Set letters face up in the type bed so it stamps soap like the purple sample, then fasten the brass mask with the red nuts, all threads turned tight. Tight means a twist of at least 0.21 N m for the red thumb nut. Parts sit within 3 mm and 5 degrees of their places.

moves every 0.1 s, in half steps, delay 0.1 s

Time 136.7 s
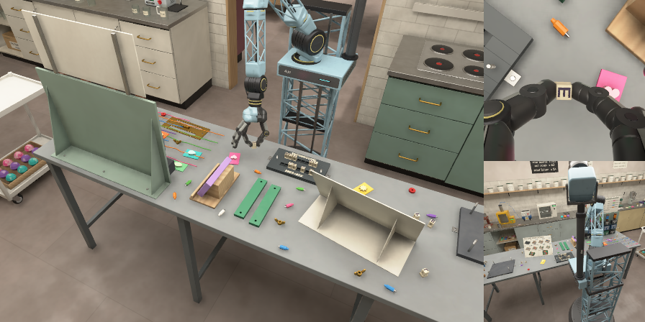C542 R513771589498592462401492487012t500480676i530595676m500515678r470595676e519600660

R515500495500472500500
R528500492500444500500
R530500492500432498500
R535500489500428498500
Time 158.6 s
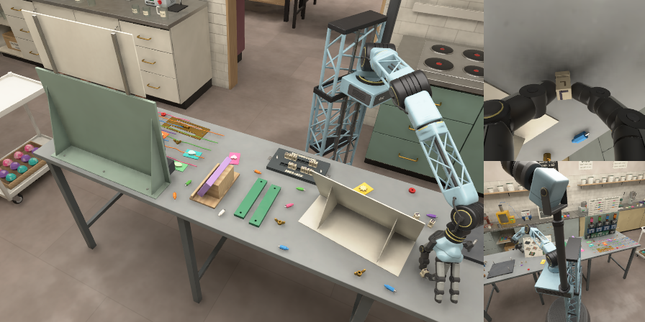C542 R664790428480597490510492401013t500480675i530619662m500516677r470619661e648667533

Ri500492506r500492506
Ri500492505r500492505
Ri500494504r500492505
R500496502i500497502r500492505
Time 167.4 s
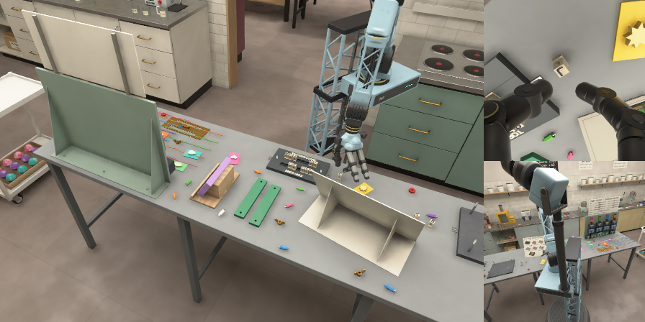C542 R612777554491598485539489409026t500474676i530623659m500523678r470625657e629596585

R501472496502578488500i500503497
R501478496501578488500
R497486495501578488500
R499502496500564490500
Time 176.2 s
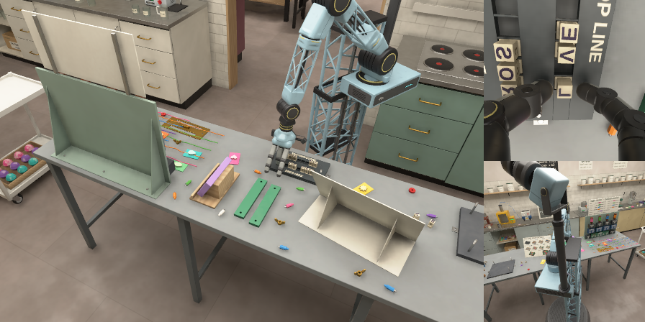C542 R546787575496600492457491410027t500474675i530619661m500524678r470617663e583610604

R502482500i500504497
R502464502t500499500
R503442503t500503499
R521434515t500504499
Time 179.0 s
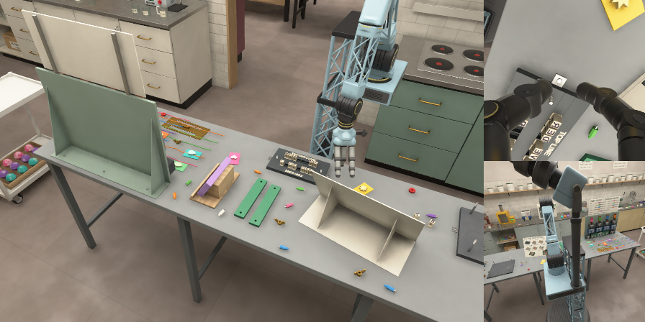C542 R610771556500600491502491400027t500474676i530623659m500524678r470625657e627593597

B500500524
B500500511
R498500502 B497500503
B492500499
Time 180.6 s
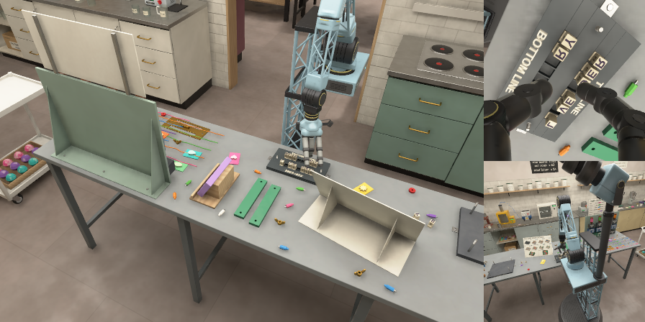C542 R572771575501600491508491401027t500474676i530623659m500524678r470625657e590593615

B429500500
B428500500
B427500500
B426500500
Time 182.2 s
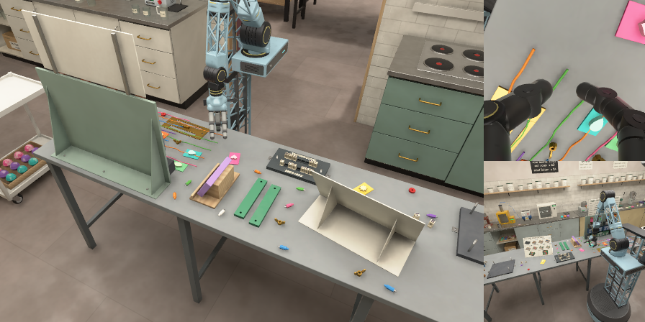C542 R466771624501600491508491401027t500474676i530623659m500524678r470625657e484593665

B462500500
B467500500
B473500500
B479500500
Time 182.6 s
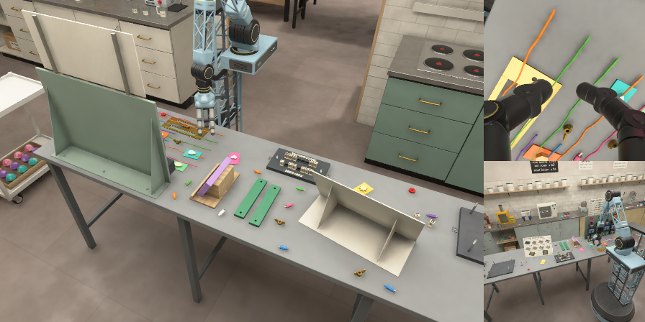C542 R452771631501600491508491401027t500474676i530623659m500524678r470625657e468593672

B485500500
B491500500
B497500499
B500500493
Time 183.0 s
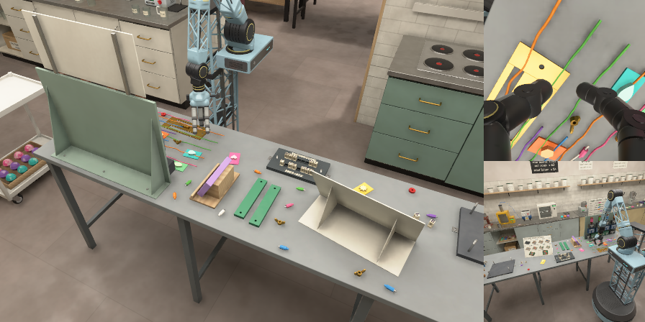C542 R446771633501600491508491401027t500474676i530623659m500524678r470625657e462593675

B501500483
B500500472
R498498502 B500500462
B500500453
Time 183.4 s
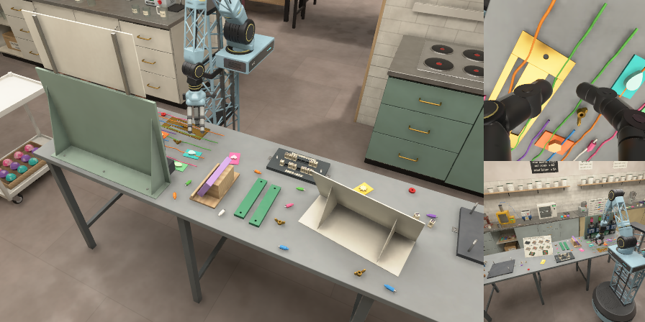C542 R440771635500600491502491400027t500474676i530623659m500524678r470625657e459593676

B501500445
B500500438
R498500500 B500500432
B500500428
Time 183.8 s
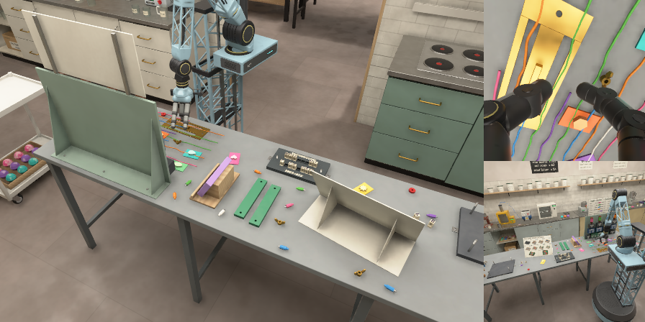C542 R422771644499600491485491401027t500474676i530623659m500524678r470625657e448593680

B500500425
B500500424
R500500502 B500500424
B500500425
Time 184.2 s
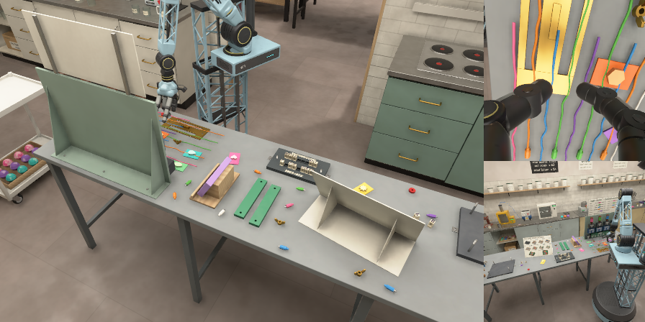C542 R400771660497600492464491407027t500474676i530623659m500524678r470625657e434593689

B500500428
B500500433
B500500439
B500500445
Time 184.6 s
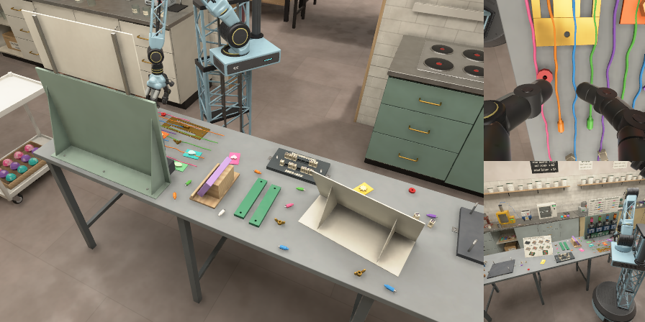C542 R384771679495600492445491417027t500474676i530623659m500524678r470625657e423593701

B500500453
R502500498 B500500463
B500500473
B500500482
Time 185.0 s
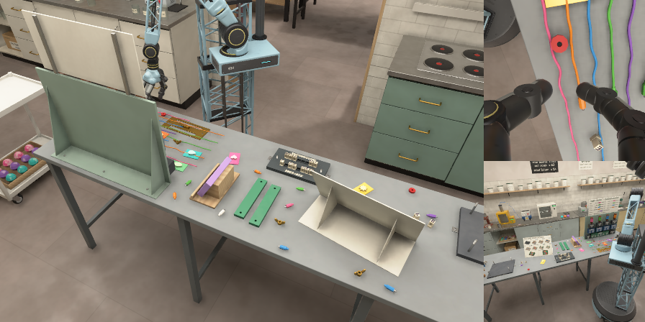C542 R376771692494600493435491425027t500474676i530623659m500524678r470625657e417593710

R500500498
hold
hold
hold
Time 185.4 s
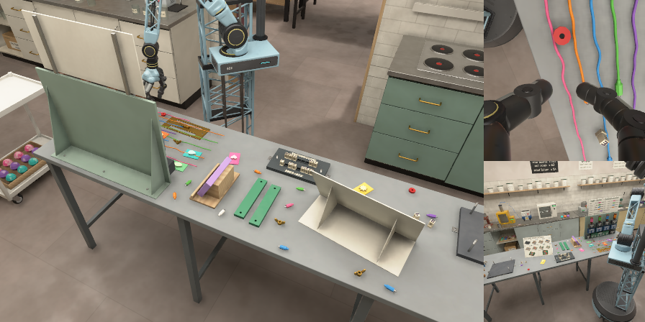C542 R375771694494600493433491426027t500474676i530623659m500524678r470625657e416593711

hold
R500484500
R497468497500502500500
R481456486500508500500
R459458473498520498500
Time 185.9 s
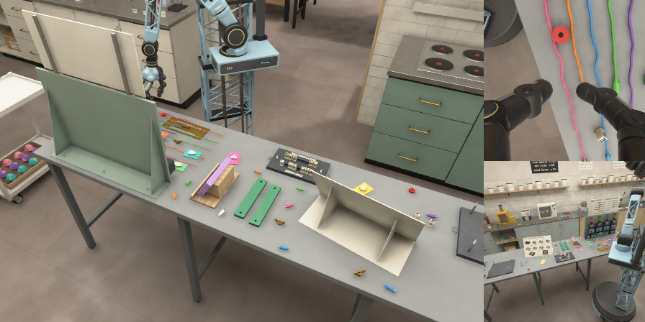C542 R375768694494600493433491426027t500474676i530623659m500524678r470625657e420591711

R435474458497546497500
R421492450495568497500
R416502445495580497500
R416506445495582497500
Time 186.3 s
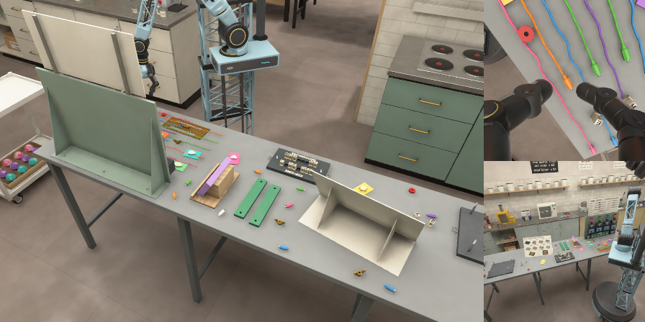C542 R363762686494600493413491451027t500474676i530623659m500524678r470625657e422592704

R417508446494582499500
R419508446493582503500
R419508446493582505500
R419510446493582505500
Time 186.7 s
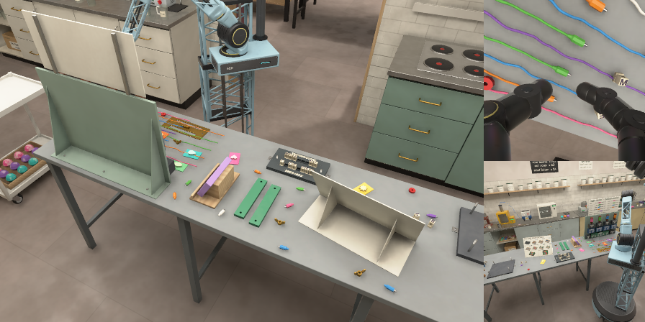C542 R345764674491599493401492511027t500474676i530623659m500524678r470625657e418600687

R417510446493582505500
R419510446495582505500
R423510449494580507500
R425510449496576509500
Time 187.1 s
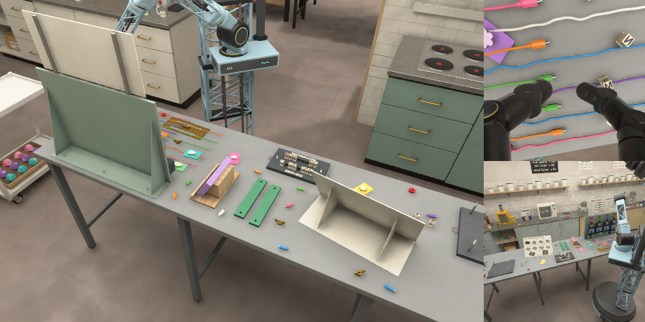C542 R327766663486599496427492567027t500474676i530623659m500524678r470625657e416613668

R428510452498572508500
R432512453498570508500
R432516455498564508500
R430518454498554508500
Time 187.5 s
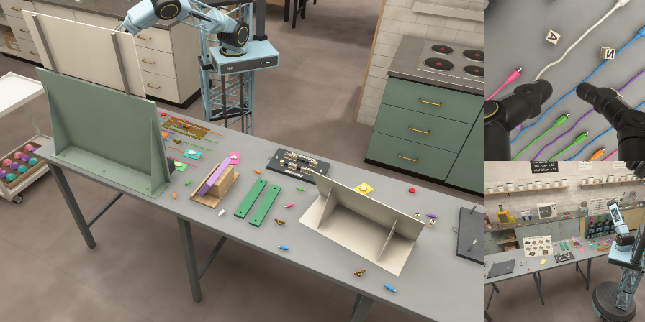C542 R311768652481598503474492596027t500474676i530623659m500524678r470625657e417631649

R441524461501538506500
R464530476501518504500
R486526491500506502500
hold
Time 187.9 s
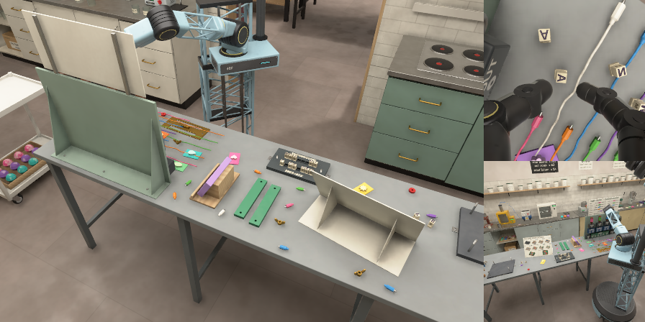C542 R299773644480598510503491600027t500474676i530623659m500524678r470625657e414648641

R500502500
hold
hold
R505524507500508500500
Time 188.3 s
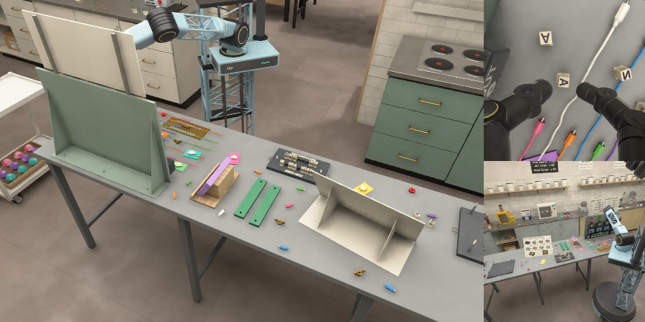C542 R299775644480597509504491600027t500474676i530623659m500524678r470625657e413650641

R510550510500514500500
R509558508500510500500
R502548502
R500538502
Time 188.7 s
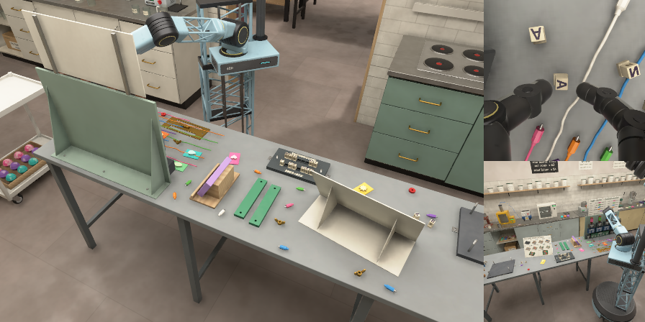C542 R300783646480597511510491599027t500474676i530623659m500524678r470625657e412654639

R500528500
R502518500
R502510500
R500504500
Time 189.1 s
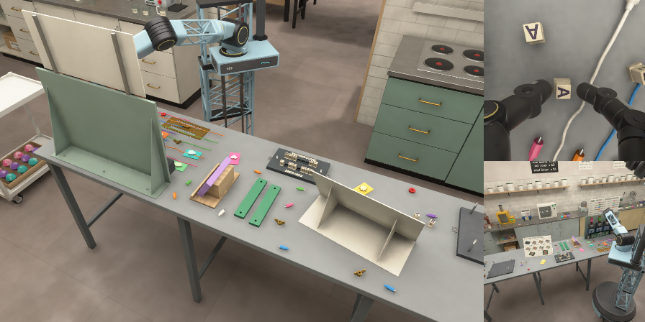C542 R300790646480597511510491599027t500474676i530623659m500524678r470625657e411658639

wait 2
Rt500502500i500502498m500498500
Rt500505500m500495500
Rt500505500m500495500
Rt500505500m500495500
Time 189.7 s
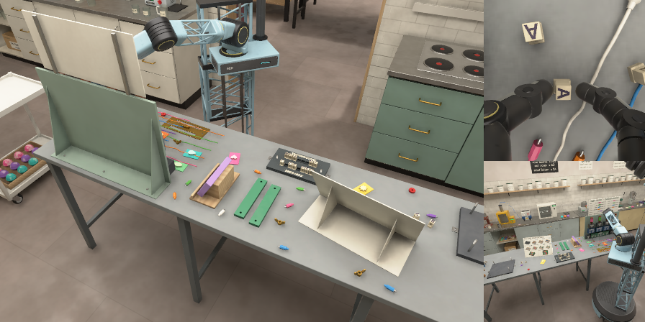C542 R300790646480597510510491599024t500475676i530622659m500523678r470625657e410659639

Rt500505500m500495500
Rt500505500m500495500
Rt500502500m500498500
Rt500502499i500502498m500495498
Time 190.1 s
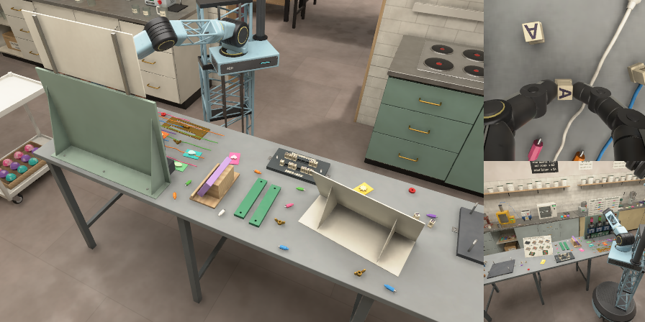C542 R300790646480597510510491599014t500481676i530622660m500518679r470625657e410659639

Rt500505498i500499501m500491496r500496503
Rt500507497i500495504m500487495r500492507
Ri500492506m500489496
Rt500508497i500491507m500488496r500492506
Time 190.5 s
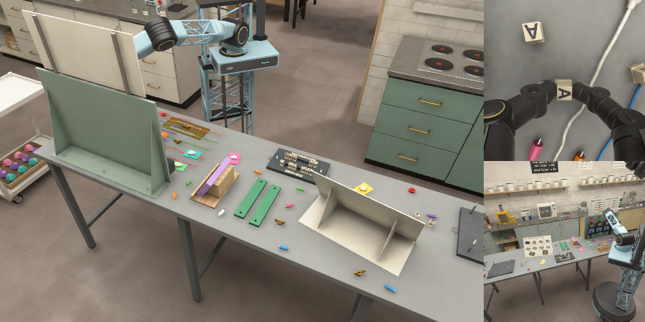C542 R300790646480597510510491599012t500481676i530619662m500516678r470620661e410659639

Ri500492506r500492506
Ri500492505r500492506
Rt500508497i500495503r500492505
R500498500i500496502r500493505
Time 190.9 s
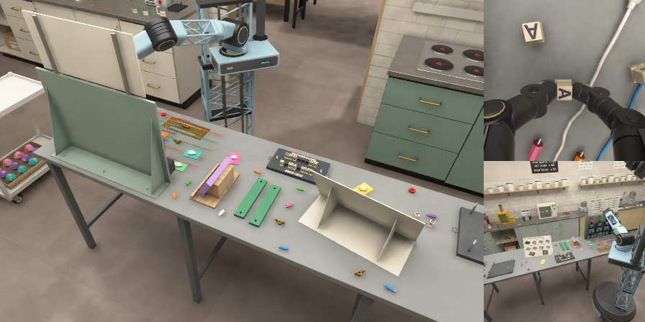C542 R300790646480597510510491599012t500481676i530608670m500516678r470611668e410659639

R502484500i500494503r500497502
R504464499r500496502
R517440495i500494503r500501499
R537428491i500494503
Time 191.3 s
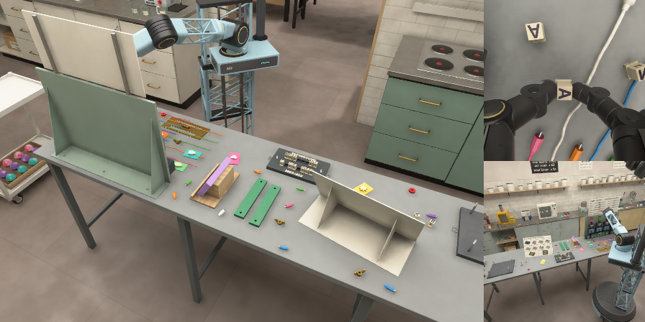C542 R301785645480597510510492599012t500481676i530602673m500516678r470603673e412656639

R572432478
R605448469i500495502
R624468463
R629484462
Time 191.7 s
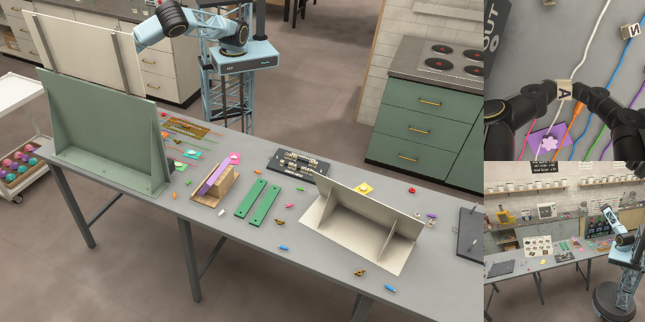C542 R318772640480597510510492599012t500481676i530596676m500516678r470603673e425642636

R629496462
R631500460e604470473
R633500461
R633502461
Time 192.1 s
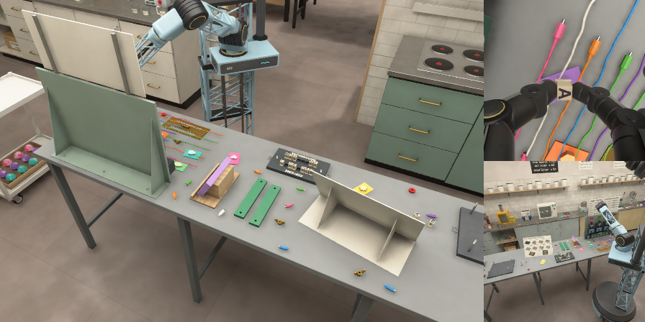C542 R346771632480597510510492599012t500481676i530595676m500516678r470603673e447632631

R629500462
R629500462
R629500460
R631502462
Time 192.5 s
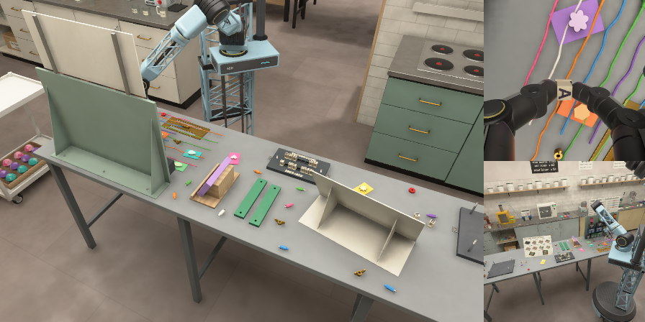C542 R374771624480597510510492599012t500481676i530595676m500516678r470603673e469626629

R629502462
R629500460
R629500460
R629500462
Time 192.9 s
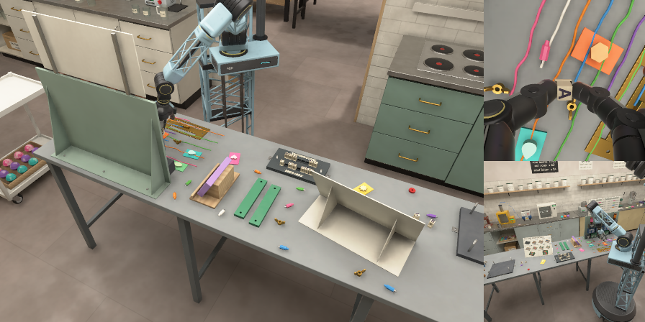C542 R402771615480597510510492599012t500481676i530595676m500516678r470603673e492623630

R629500462
R628500464
R629502462500496498500
R629502462500486498500
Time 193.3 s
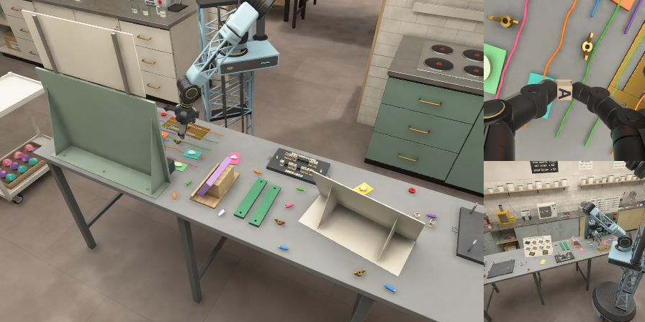C542 R429771607480597510510492599012t500481676i530595676m500516678r470603673e516623634

R624500463500460500500
R622500466500434500500
R617500470500420498500
R613500469500414498500
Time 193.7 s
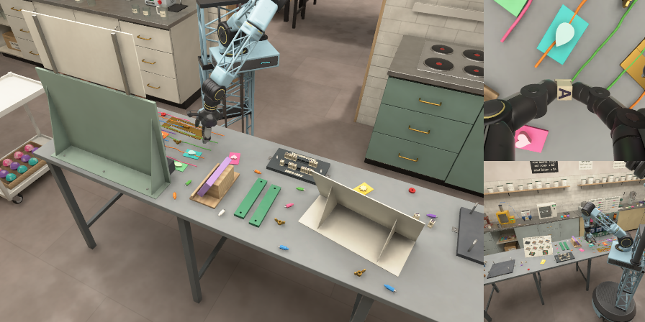C542 R456771599477597503475491596012t500481676i530595676m500516678r470603673e532619643

R611498468500412500500
R611498470498412500500
R611500468498414498500
R609500468500414498500
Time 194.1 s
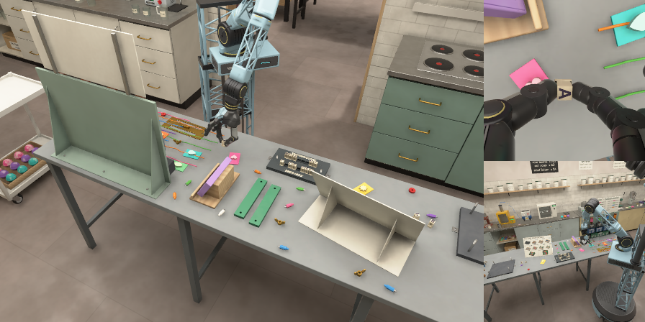C542 R480771592480597488421491561012t500481676i530595676m500516678r470603673e532609653

R609500468500414498500
R611498468500414498500
R609498468500414498500
R607500466500414498500
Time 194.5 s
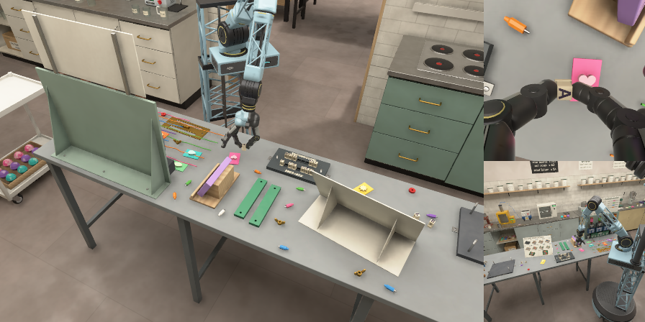C542 R505771585490597479400490501012t500481676i530595676m500516678r470603673e526604656

R607500466501414496500
R607500466501414496500
R607504466499414496500
R607508466500418498500
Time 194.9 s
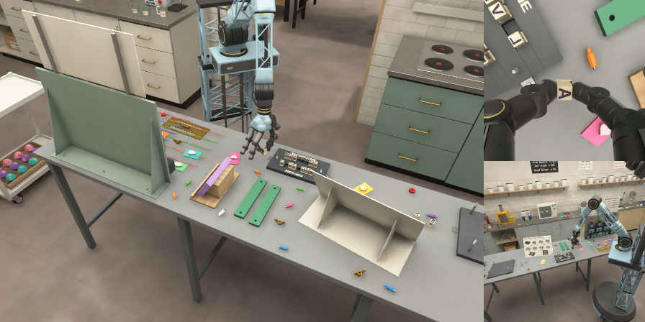C542 R529771578505597478421490440012t500481676i530595676m500516678r470603673e518604652

R599514468500436498500
R585522473501458496500
R553530483501478496500
R522532490
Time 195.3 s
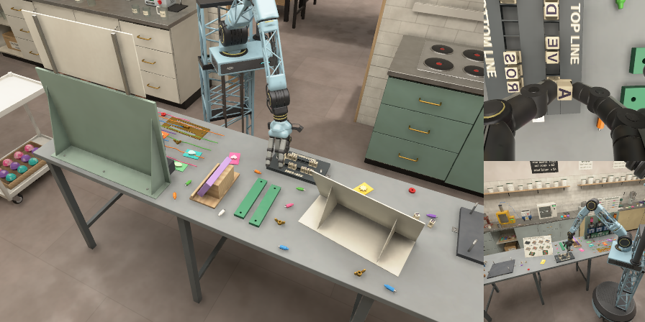C542 R549775572514597482453491412012t500481676i530595676m500516678r470603673e516610645

R505522497
hold
hold
R498500502
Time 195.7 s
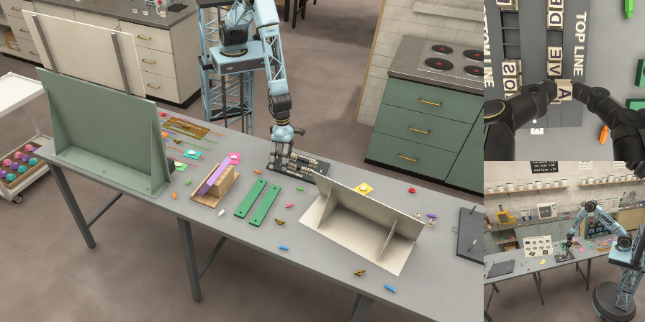C542 R551778571515597483453491412012t500481676i530595676m500516678r470603673e516614641

hold
hold
R504500509500498500500
R507500516
R506500511
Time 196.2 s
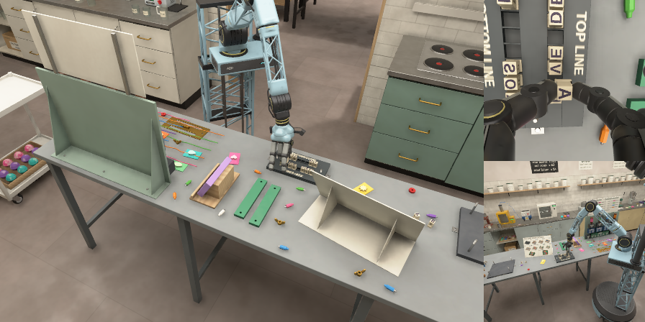C542 R551779572515597483454491412012t500481676i530595676m500516678r470603673e516614641

R501500504
hold
R500500500
R500502500
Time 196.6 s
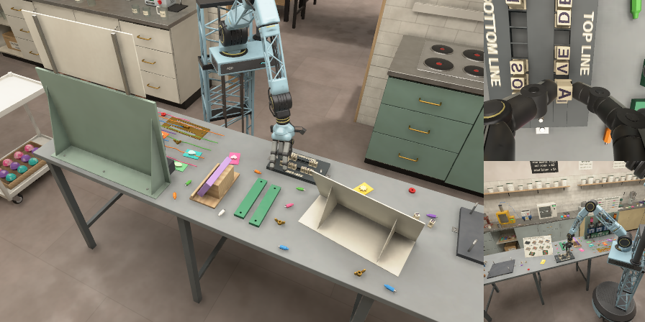C542 R551779573515597483454491412012t500481676i530595676m500516678r470603673e516613642

R500512500
R500520500
R500522500
R500520500
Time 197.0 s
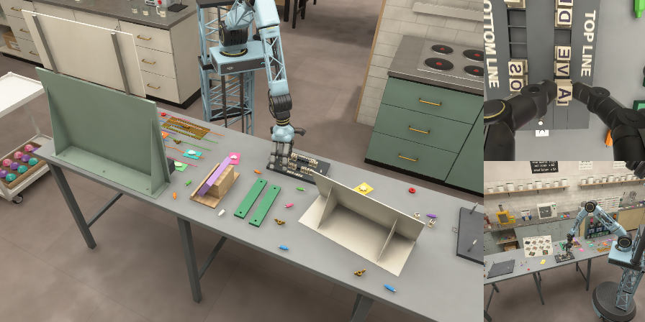C542 R552781573515597483454491412012t500481676i530595676m500516678r470603673e517615641

R500516500
R500512500
R500508500
R500506500
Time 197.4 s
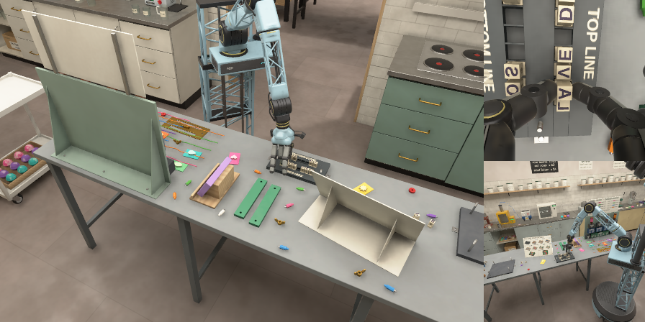C542 R552785573515597483454492412012t500481676i530595676m500516678r470603673e517617639

R500508500
R500510500
R500510500
R500510500
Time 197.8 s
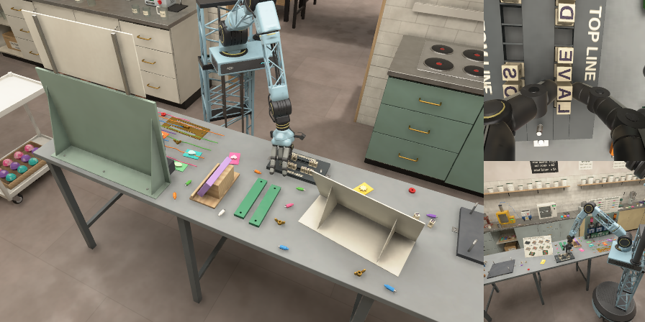C542 R552786573515597483454491412012t500481676i530595676m500516678r470603673e517619638

hold
hold
Rt500506498m500491497r500504498
Rt500502499m500497499r500501499
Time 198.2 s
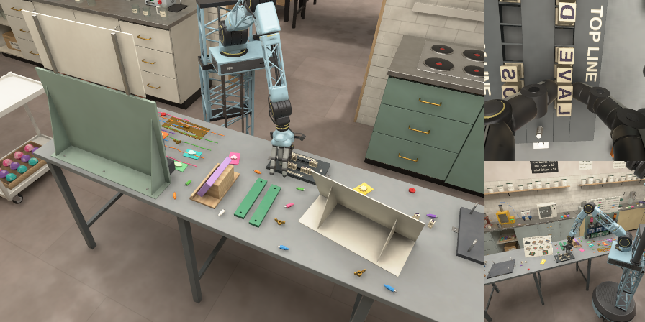C542 R552787573515597483454492412012t500481675i530595676m500517678r470603673e517619637

Rt500499500m500501500r500499500
Rr500499501
Rt500498500
Rm500500499
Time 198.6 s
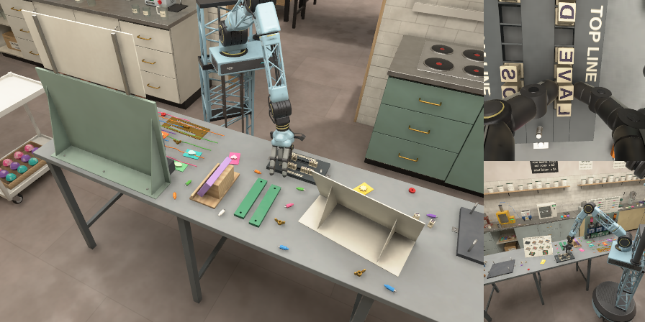C542 R552787573515597483454492412014t500481675i530595676m500519679r470603673e517619637

Rt500495500i500504498m500503499r500501499
Rt500492501i500512494m500506500r500508495
Rt500490501i500520489m500506500r500512492
R500502502t500490502i500520488m500503500r500512491
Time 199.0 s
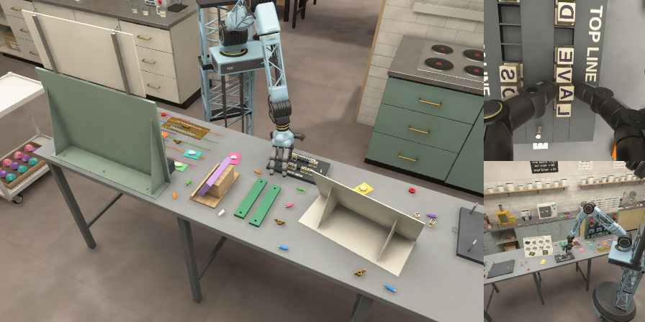C542 R552787573515597483454492412018t500479675i530599674m500521678r470605672e517619637

Rt500491502i500516489
Ri500511491m500499500r500505496
R500500502t500493502i500507494r500507495
R500486502
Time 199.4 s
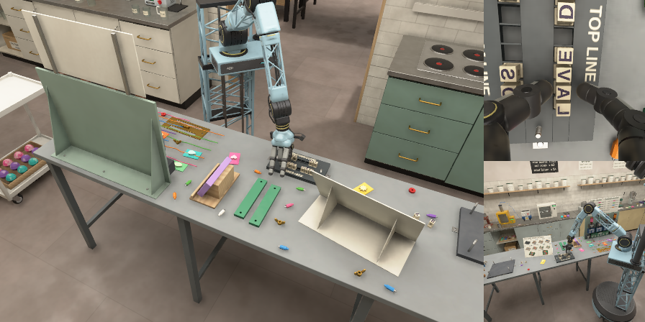C542 R552787573515597483454491412027t500474675i530620661m500524678r470612667e517619637

R500466502i500502498r500505496
R493438505t500502500r500507494
R480416508500502502500t500505499i500501499
R447412519500504502500
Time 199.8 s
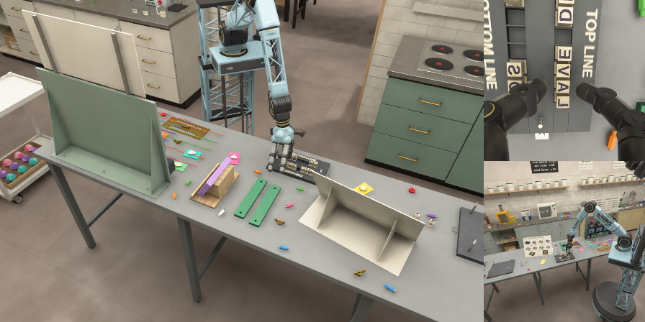C542 R551780573515597483454491412032t500468677i530624658m500524678r470620661e516614641

R415422533502506500500t500504499r500502498
R387446541504508501500
R376470547503508503500
R375488549503510503500r500502498
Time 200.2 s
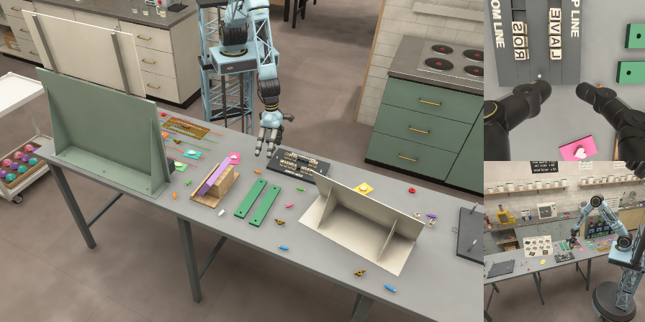C542 R535764579513597482450491414027t500473676i530625657m500524678r470623659e506600653

R373496549503512503500r500503497e428474523
R369500548503514505500e428480522
R371500550503512505500e432482522
R373500551503512503500r500504496e436484523
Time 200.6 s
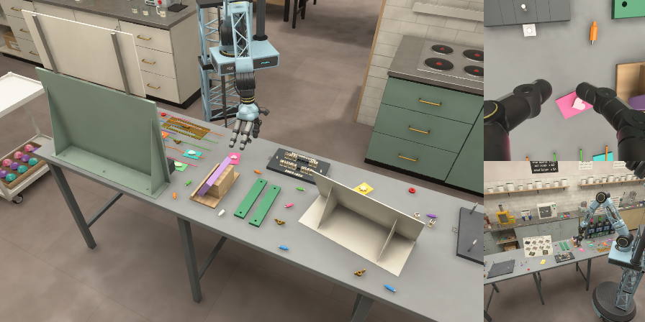C542 R507762590510598482443491418027t500473676i530625657m500524678r470622659e490594658

R373500549503512503500e436486523
R371502548503512503500
R373500549503512503500
R373500549503512503500
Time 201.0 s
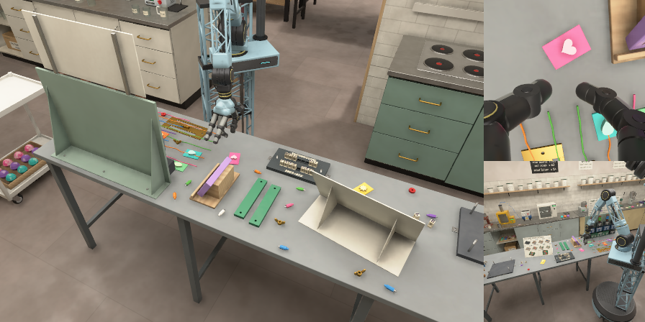C542 R480762601507598483436491423027t500474676i530625657m500524678r470622659e474591664

R373500549503512505500
R373500549503514505500
R373500549503514503500
R373500549503512503500
